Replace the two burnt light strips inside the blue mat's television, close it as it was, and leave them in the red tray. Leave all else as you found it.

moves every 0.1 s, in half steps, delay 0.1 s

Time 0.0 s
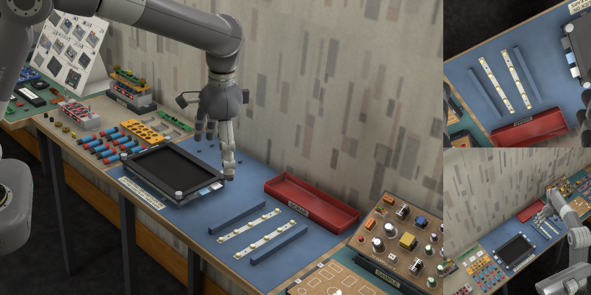C530 R501660530500600500476500597152t500408676i530590678m500590678r470590678e409564505

hold
B505500500
B518500500
B534500501
B543500501
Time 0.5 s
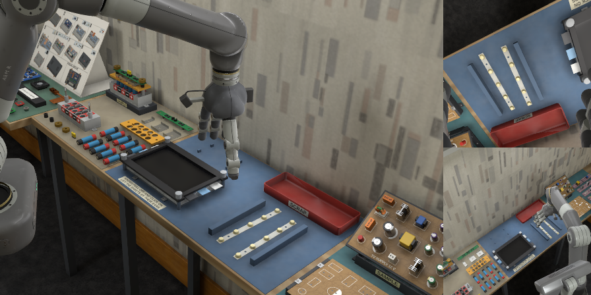C530 R505660531501600500476500597152t500408676i530590678m500590678r470590678e412564506

B543500501
B535500500
B519500500
hold
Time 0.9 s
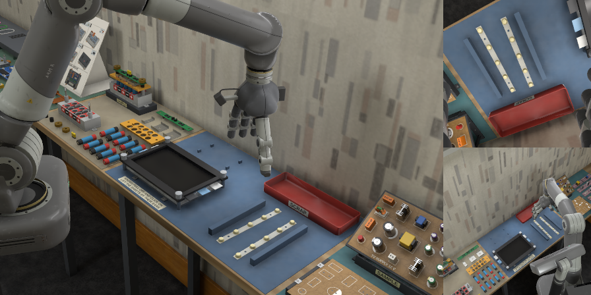C530 R523661536500600500476500597152t500408676i530590678m500590678r470590678e430564511

hold
hold
hold
hold
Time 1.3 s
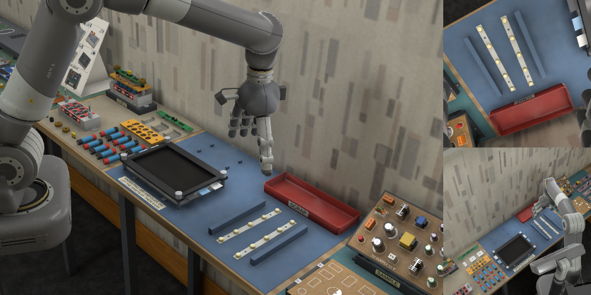C530 R523660536500600500476500597152t500408676i530590678m500590678r470590678e431564511

hold
hold
hold
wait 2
Ri500507497r500507497
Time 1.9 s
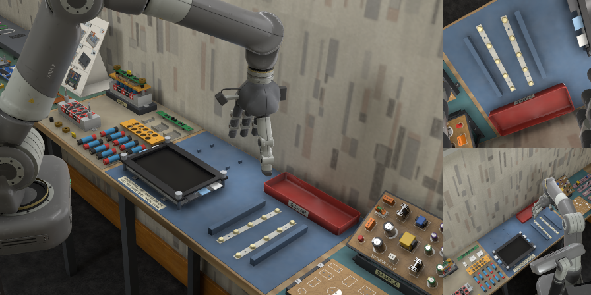C530 R522660536500600500476500597152t500408676i530590678m500590678r470590678e431564511

Ri500517491r500517491
Ri500523487r500523487
Ri500522486r500522486
Ri500516489r500516489
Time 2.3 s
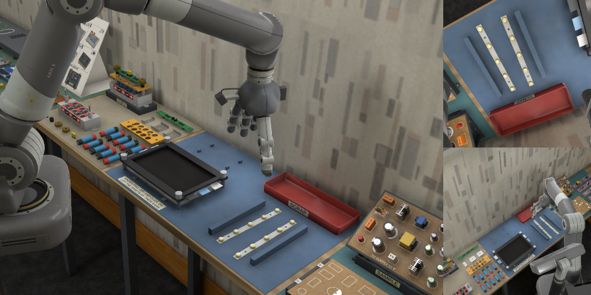C530 R523660536500600500476500597152t500408676i530608669m500590678r470608669e431564511

Ri500511492r500511492
Ri500507495r500507495
Ri500505496r500505496
R500500500500504500500t500505500m500495500
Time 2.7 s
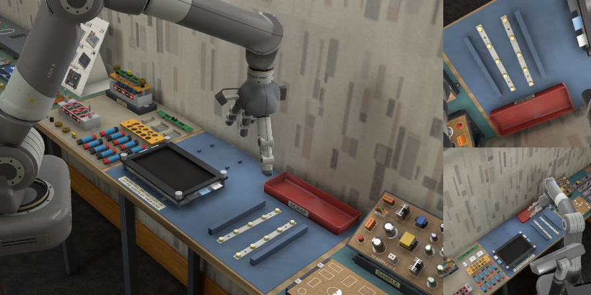C530 R523660536500600500476500597152t500407676i530623658m500590678r470623658e431564511

R498504498500516500500t500512500m500488500
R496508498500530500500
R496512498500546500500t500510499m500490499
R496516496500560500500t500508499m500490499
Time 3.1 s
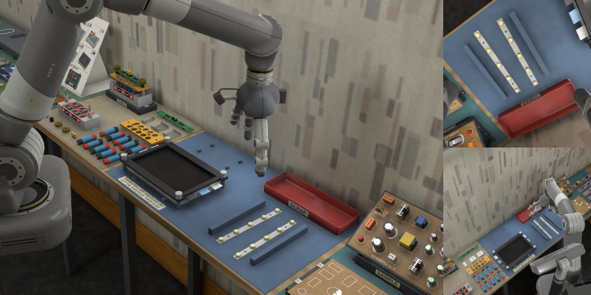C530 R522662536500600500493500600137t500418676i530624657m500578679r470624657e431564511

R494518496500564500500t500507500m500489500
R492518494500564500500t500507500m500488500
R492516496500564500500t500507500m500487500
R494516496500566500500t500507500m500488500
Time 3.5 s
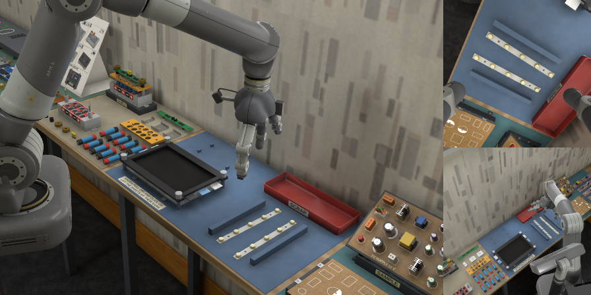C530 R520666535500600500547500588112t500428676i530624657m500563678r470624657e430564513

R494518496500566500500t500508500m500488500
R494518496500564500500t500508499m500488500
R492518496500564500500t500509500m500488496
R492518496500564498500t500509500m500488491
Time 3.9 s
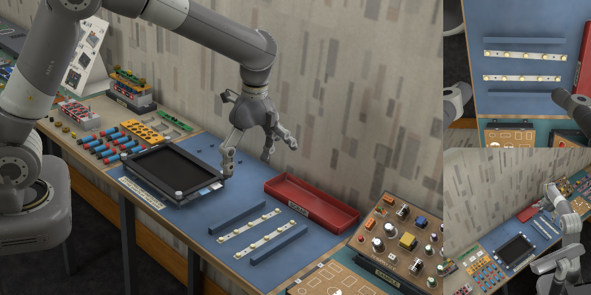C530 R519670534500600500581500559092t500435676i530624657m500550678r470624657e430564514

R494516496500564498500t500510500m500487484
R494516496500564500500t500510500m500488486
R494518496500566500500t500510500m500489491
R494518496500566500500t500511494m500490497
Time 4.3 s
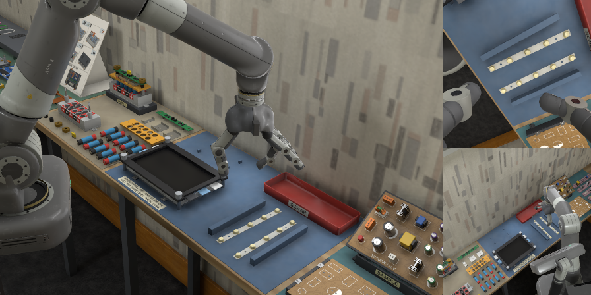C530 R518673533500600500599500513065t500445676i530624657m500533662r470624657e429564516

R492516496500564500500t500512489m500489499
R494516496500564500500t500512485m500489500
R494518494500564500500t500513486m500495500
R494518496500564500500t500510491m500496500
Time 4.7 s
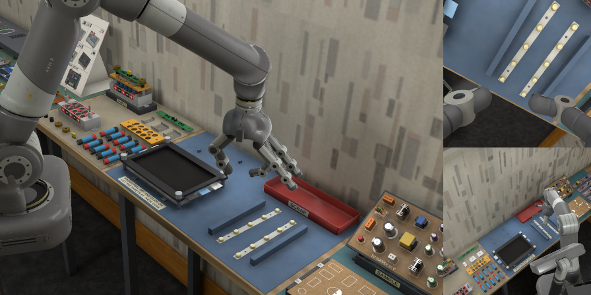C530 R516677532500600500593500463037t500461664i530624657m500521660r470624657e429564518

R494516496500566500500t500508496
R494516496500566500500t500505500
R492518496500564500500t500505501
R492518496500564500500t500508501
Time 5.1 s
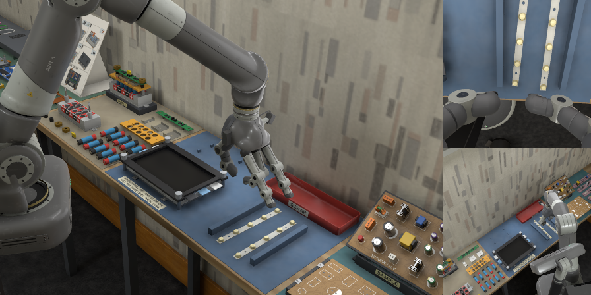C530 R515681531500600500563500422025t500470658i530624657m500519660r470624657e429564520

R494518496500564498500t500506500
R494518496500564500500t500506500
R494518496500566500500t500500499m500499499
R494516496498566500500t500502498i500497503m500494497r500497503
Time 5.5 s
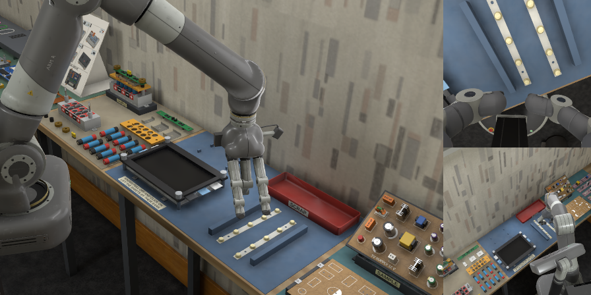C530 R514685530500600500517500401019t500477658i530624657m500519660r470624657e429565523

R494516496498564500500t500502500i500501500m500499500r500501500
R494518496500564500500t500503499i500498502m500496499r500498501
R494520496500564500500t500502501i500501499m500503502r500501499
R494524496500562500500r500502498
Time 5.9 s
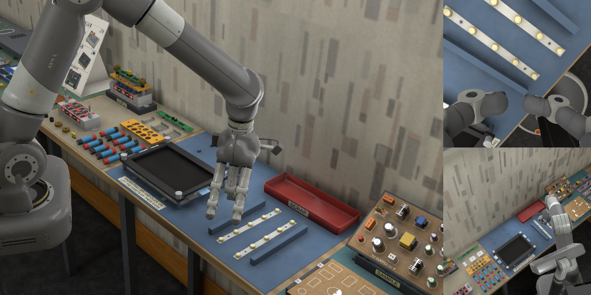C530 R512690529499600500461500408013t500479657i530622659m500515659r470621660e430566527

R494530496500558500500m500503501r500503497
R494540496500554500500i500503497r500504496
R496554496500542498500
R498558498500528498500r500503497
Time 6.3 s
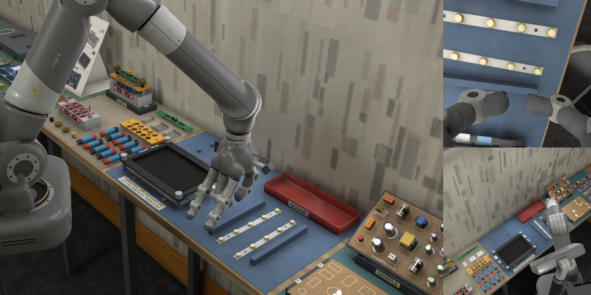C530 R511699529500600500428500431016t500479658i530623659m500518660r470621660e433569532

R498542498500514500500
R498522500
R498508500r500503497
R500502500
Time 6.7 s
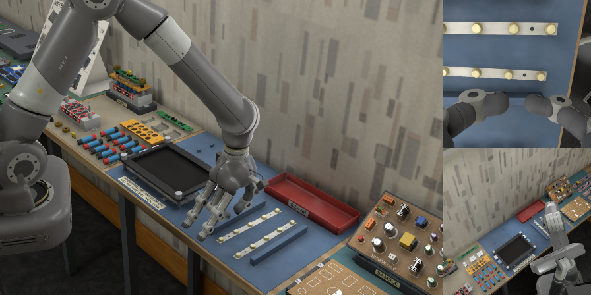C530 R511705528500600500423500436016t500479658i530622659m500518660r470620661e436572534

Rr500503497
Rr500503497
R500504500r500503497
R506520502r500506494
R510536504
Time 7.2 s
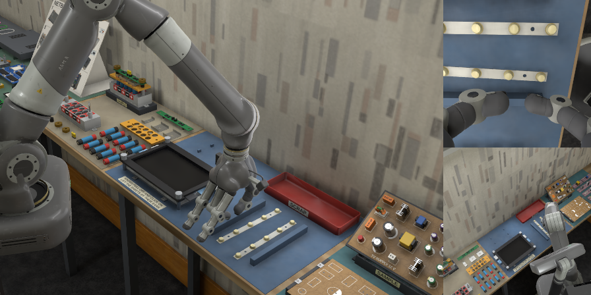C530 R511707528500600500423500436016t500479658i530622659m500518660r470618663e438573534

R514544506498502500500
R512544506
R506536502
R502526500
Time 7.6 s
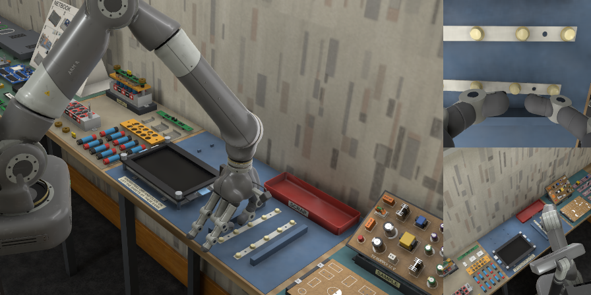C530 R514717530499600499423499436016t500479658i530622659m500518660r470619662e444578538

R500520500
R500516500
hold
hold
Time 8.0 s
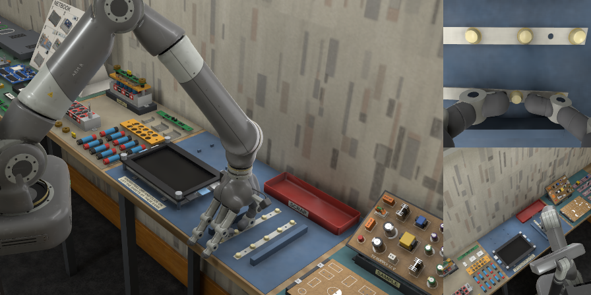C530 R514720530500600500423500436015t500479658i530622659m500518660r470619662e446580538

hold
Rt500501500i500502498m500499500
Rt500505500m500495500
hold
Rt500505500i500503497m500495500
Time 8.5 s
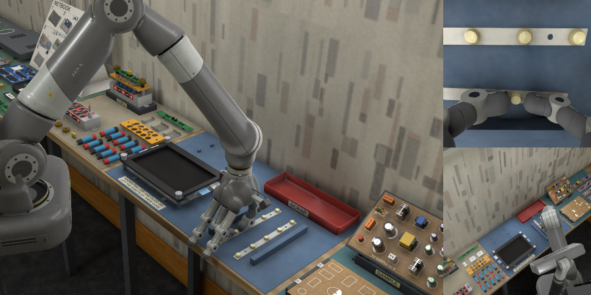C530 R514720529500600500423500436011t500482658i530621660m500516660r470619662e446580538

Rt500501500m500495500
Rt500498500m500498500
Rt500501499i500503498m500497498r500505496
Rt500502498i500499501m500497497r500501499
Rt500503498i500496503m500497498r500498501
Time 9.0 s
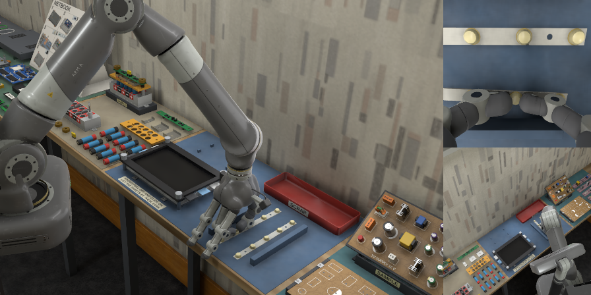C530 R514720529500600499423499436006t500483658i530622660m500513660r470620661e446580538

Ri500494505r500496503
Rt500503499i500494504r500498502
R500492500i500494504r500501500
R500480500i500495504
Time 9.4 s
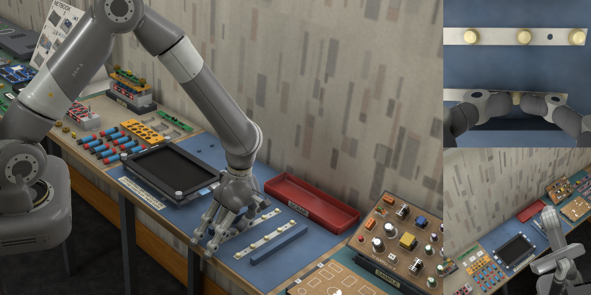C530 R514720529500600499423499436006t500483658i530615665m500513660r470613666e446580538

R500470500i500493505m500496498
R500468500
R500478500i500499500
R500492500i500500499r500500499
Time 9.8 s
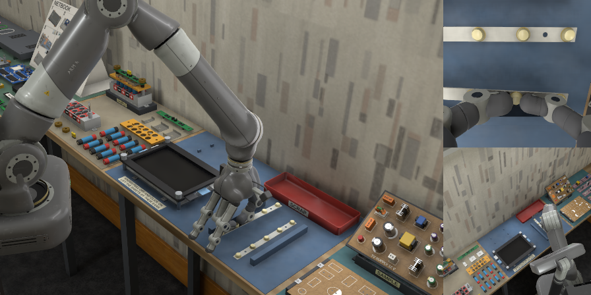C530 R514714529500600499423500436006t500483658i530608670m500513660r470614666e443577537

Ri500499500
Ri500496502
hold
R500496500
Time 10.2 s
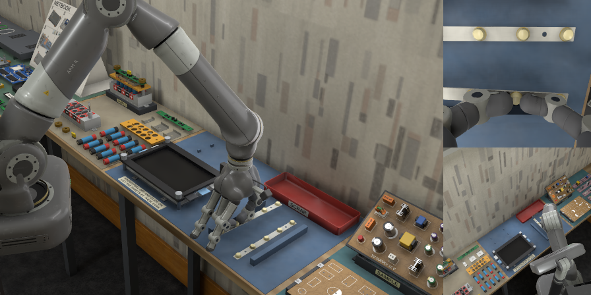C530 R514714529500600499423499436006t500483658i530607670m500513660r470609670e442577537

R500492500
R502476502500492500500
R506454506500480500500
R510450510500464500500
